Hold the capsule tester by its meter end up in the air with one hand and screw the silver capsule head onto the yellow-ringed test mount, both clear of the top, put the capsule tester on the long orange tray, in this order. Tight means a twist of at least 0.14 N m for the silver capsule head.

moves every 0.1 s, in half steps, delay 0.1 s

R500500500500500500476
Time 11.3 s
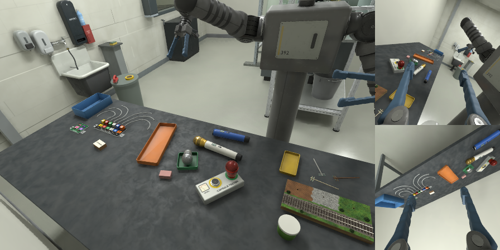C537 R473589527466575443569479431124e496519483 L614588399406507534532474591124e706640429

R498500492502498501500
R495502481506494501500
R488504459514488503500
R481506435522482505500
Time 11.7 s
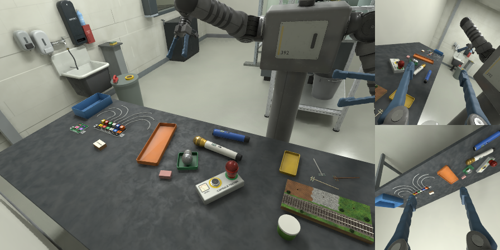C537 R473590525467576444570480432111e497520482 L614588399406507534532474591124e706640429

R476510411528476507500
R473510396532472509500e572564366
R471512388532468509500e581572371
R470512385531466510500e588574384
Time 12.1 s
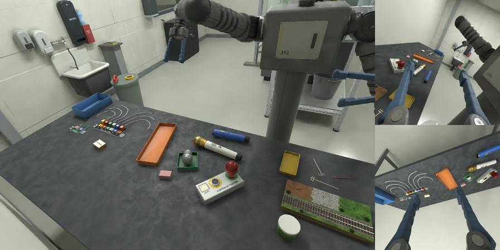C537 R469591510471583453580494441100e505527463 L614588399406507534532474591124e706640429

R471512383528464511500e591568399
R472512381525464512500e591566415
R473510380523464513500e588564428
R474510378522462514500
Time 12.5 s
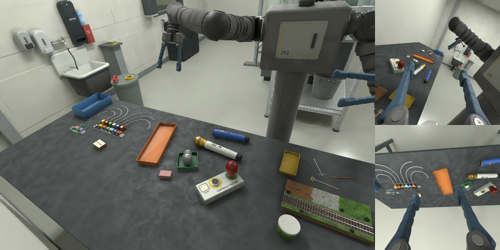C537 R464593490474589462591509459100e521540445 L614588399406507534532474591124e706640429

R476510379522462514500
R478512380521462516500
R481512382520462518500e571562464
R483514383517462519500e564564472
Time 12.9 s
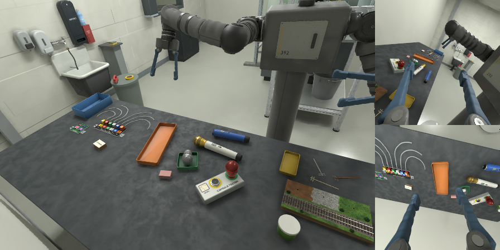C537 R460595469475592468596520483100e535550435 L614588399406507534532474591124e706640429

R486514385517460519500
R488516386517460519500
R492516388517460519500
R495516390517462519500
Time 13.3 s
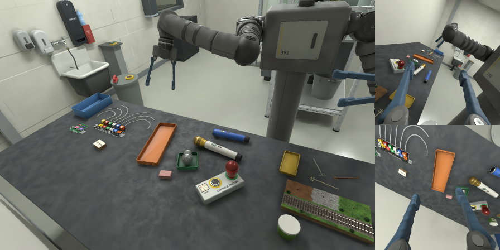C537 R458597449472592472595531508100e546561431 L614588399406507534532474591124e706640429

R499518392517462519500
R502518394518460517500e539556496
R507520396518460517500
R510522400518460517500
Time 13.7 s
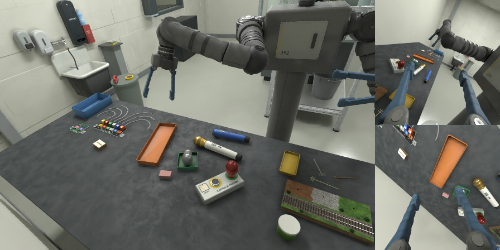C537 R458600430468592476586538534100e554569429 L614588399406507534532474591124e706640429

R515524403518460517500
R518524407518460517500e526560507
R523526410518460517500e516572513
R526528412518462517500e508580518
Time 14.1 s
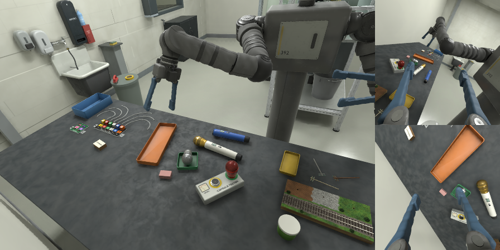C537 R460604414465591479571541557100e559578430 L614588399406507534532474591124e706640429

R533530416517460514500e504578521
R538532420518460512500e501572523
R542534425518460512500e498568524
R547536428519460511500e498564524
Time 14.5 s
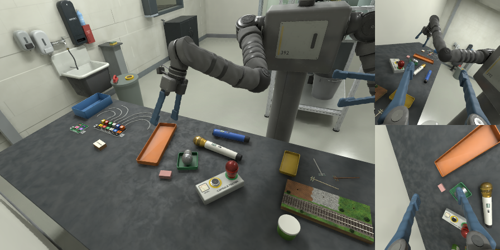C537 R466609399461590481552538577100e560592433 L614588399406507534532474591124e706640429

R551538432519458511500e497560526
R558538436520458509500e497554526
R565540440518458508500e497552526
R570542445519458506500e497548526
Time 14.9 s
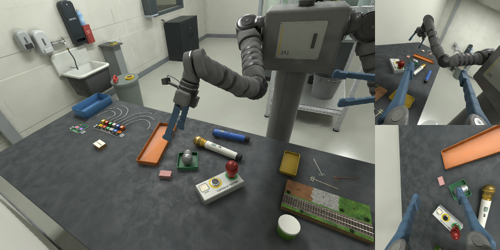C537 R475616387460590483529530591100e560602437 L614588399406507534532474591124e706640429

R574544450519458506500e500544525
R577546452520458505500e509536521
R582546456519458504500e516530516
R587546459520458502500e516528516
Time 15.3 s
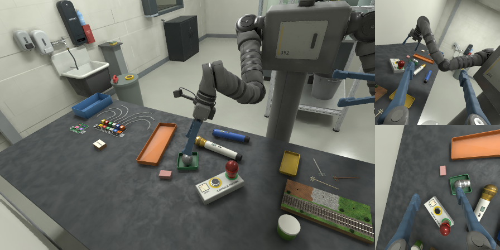C537 R488624379460590484504519598100e560610442 L614588399406507534532474591124e706640429

R591548464518458501500e521528516
R593550465518456501500e523526517
R594550468516458500500e518526517
R592546471516460500500e514524517
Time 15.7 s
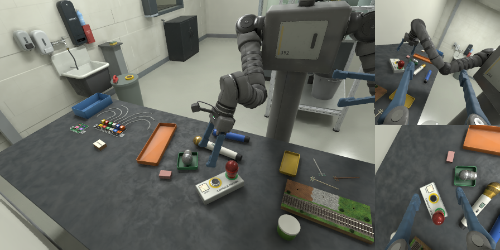C537 R504632372463591484478508597100e563615444 L614588399406507534532474591124e706640429

R577540477513466501500e503520515
R557532484510474499500e499514511
R534518489505484498500
R516508495
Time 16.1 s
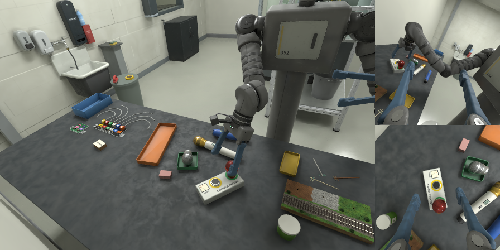C537 R517639369465592484460500592100e564619447 L614588399406507534532474591124e706640429

hold
hold
hold
R499510497
R496524495
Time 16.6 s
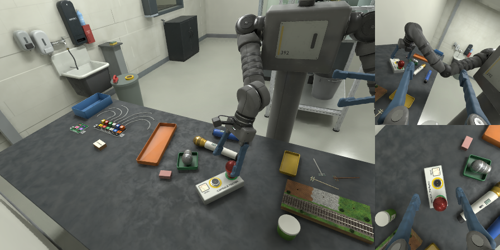C537 R518639368466593484458500591100e565619447 L614588399406507534532474591124e706640429

R491548491
R487566486
R485578482
R484582484
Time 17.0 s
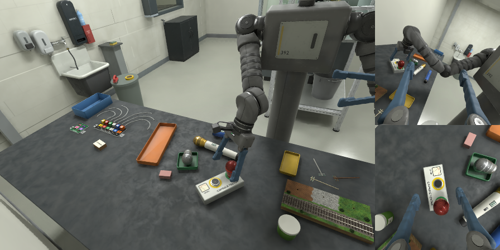C537 R517646367466593484458500591100e562621449 L614588399406507534532474591124e706640429

R484576487e462514518
R486564488
R487548490
R490536494
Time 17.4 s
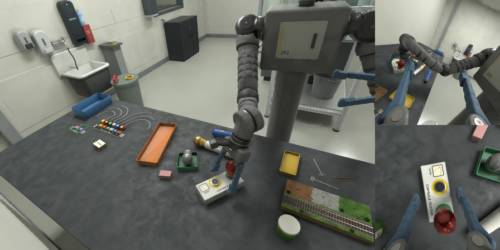C537 R514659364466593485459500591100e556623451 L614588399406507534532474591124e706640429

R493524496
R495516497
R497508498
hold
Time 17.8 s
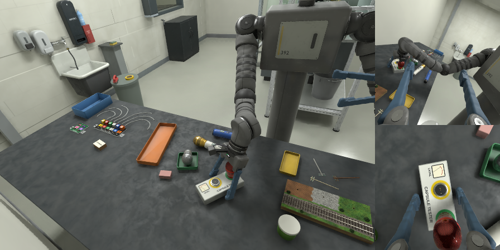C537 R513664363466593484458500591100e554623452 L614588399406507534532474591124e706640429

hold
hold
R500500500500500500460 L500500500500500500460
R500500500500500500460 L500500500500500500460
R500500500500500500460 L500500500500500500460
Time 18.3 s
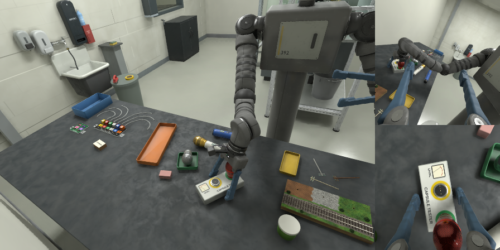C537 R513664363466593484458500591100e554623452 L614588399406507534532474591124e706640429

hold
L500500500500500500460
R500500500500500500460 L500500500500500500476
R500500500500500500490
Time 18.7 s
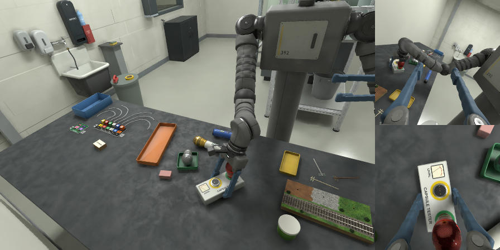C537 R513664363466593484458500591074e554623452 L614588399406507534532474591068e706640429

R500500500500500500490
R500498500500500500490 L498500499
R500492500 L485506494504498497500
R500482500499498502500 L469512485509496496500
R502466501499494502500 L441524474517494491500
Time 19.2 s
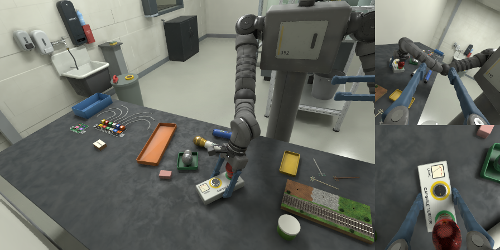C537 R513664363466593484458500591074e554623452 L613589398406507534531473591062e706640429

R503456504496488503500 L416532462523492488500
R506452506492480502500 L396540453528490483500e433502472
R507456508488472505500 L385544447531486481500e422502472
R509462512485466506500 L382548445532486479500e416500474
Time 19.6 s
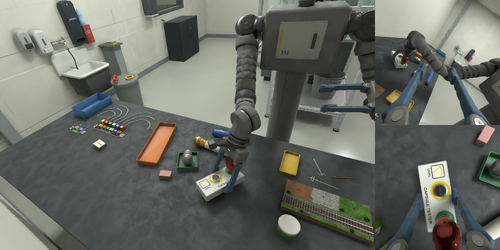C537 R513657364466592478451503587074e555625454 L599595391406510531525458587062e698641426

R510466515485462506500 L380548444532486479500
R513468514484460505500 L380548444532486479500
R511468513483460506500e473536553 L382548445531484481500
R511470513483460506500 L382548445531484481500
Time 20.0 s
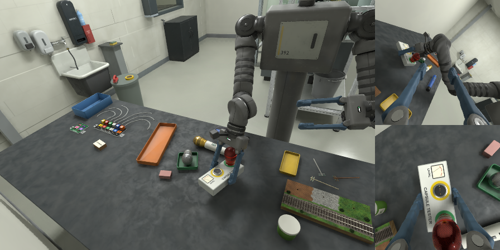C537 R515652366470588462432508573074e553632462 L578603382405515527513440579062e684639420

R510470515484460507500 L382548445532484479500
R513468514485458506500 L380548444532484479500e404472479
R513468514484458505500 L380548444532484479500e402468479
R512468516484458505500 L382546448531486481500e402464482
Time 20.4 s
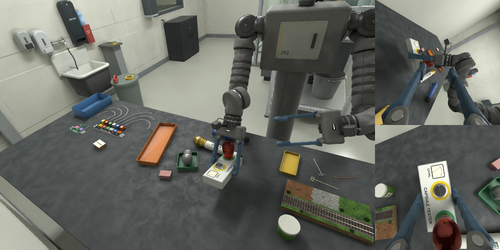C537 R517647368477582447416511553074e547637471 L558611372405521523499425566062e669636415

R512468516483460506500 L392542451529486482500
R514468517483460506500 L414536461524488486500
R514466517483460506500 L440526471516490488500
R514468517483458506500 L468514484
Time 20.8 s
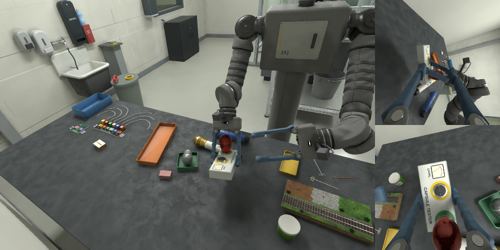C537 R519641371489575435405512530074e541640479 L540618364406527521488415552062e653629412

R515466515483458506500 L486506492504496497500
R514468517483458506500
R512468516483460506500
R512470516485462506500
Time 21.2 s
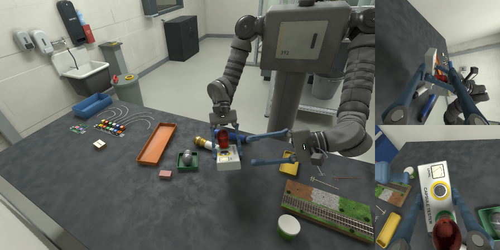C537 R522636374503567426401510505074e534641487 L537619363406528520485414549062e650626411

R512472516485464506500
R509476512489472503500
R507484508492480502500
R504490505496488503500
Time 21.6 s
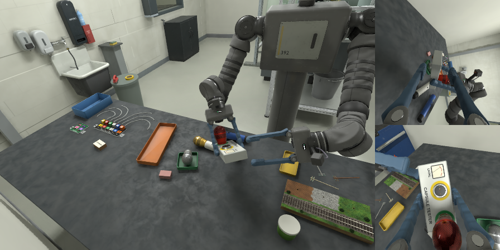C537 R524632376517562423402506484074e528640492 L537619363406528520485414549062e650627411

hold
R499496502500498500500
R500498500
hold
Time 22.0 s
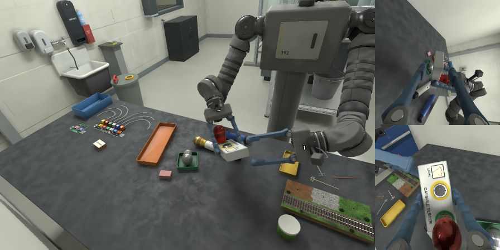C537 R524631376519561423402506480074e527640493 L537619363406528520485414549062e650627411

L497500501
L489502503
L476506505
L456510510
L441516511
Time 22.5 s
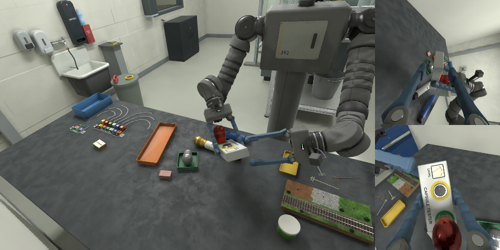C537 R524631376519561423402506480074e527640493 L536620363406528520485414549062e649626411

L435518514
L440516513
L457510511
L474508506
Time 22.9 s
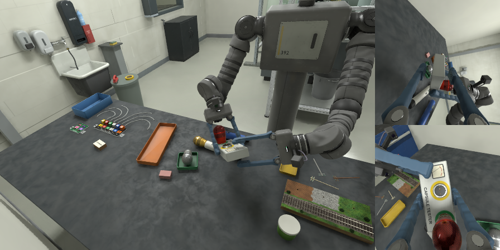C537 R524631376519561423402506480074e527640493 L525622365406527520486414549062e642623412

L487504502
hold
hold
hold
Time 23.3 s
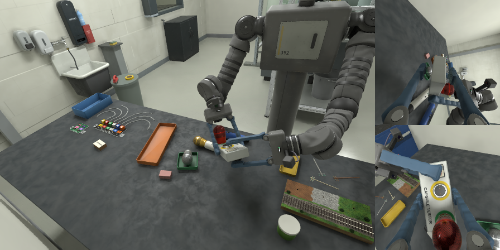C537 R524631376519561423402506480074e527640493 L522623366406528520485414549062e639622413

L500500500500500500460
L500500500500500500460
L500500500500500500460
hold
L502500501500500500460
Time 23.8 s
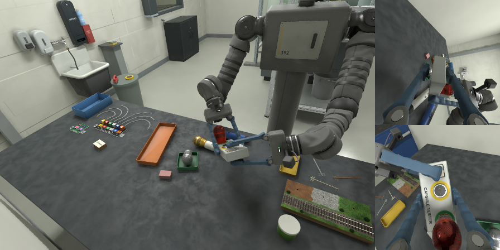C537 R524631376519561423402506480074e527640493 L522623366406528520485414549031e639622413

L502500501500500500490e494502506
L502500501500500500490
L500500500500500500490
hold
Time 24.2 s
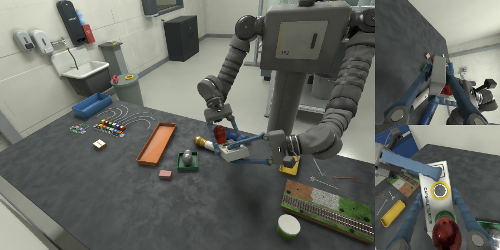C537 R524631376519561423402506480074e527640493 L522623366406528520485414549029e639622413

hold
hold
hold
R500500500500500500517
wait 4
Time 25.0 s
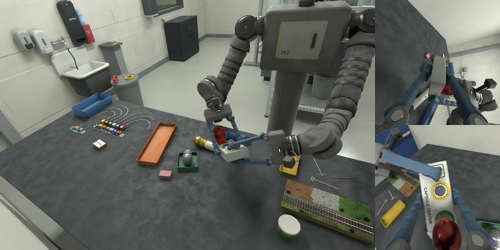C537 R524631376520560423402506480075e527640493 L522623366406528520485414549029e638622413

hold
R499496506
R496486519
R490468538
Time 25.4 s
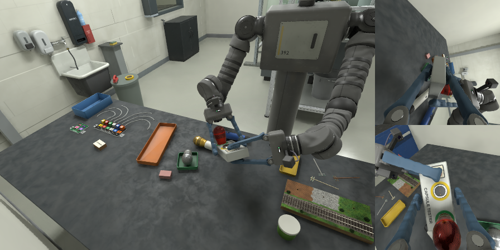C537 R524631377519561423402506480091e526640493 L522624366406528520485415550029e639623413

R486452561e464490535
R480440581502500501500e450482548
R478438593e440476558 L501498503502502501500
R473450590509498500500e429464557 L510496508502506501500
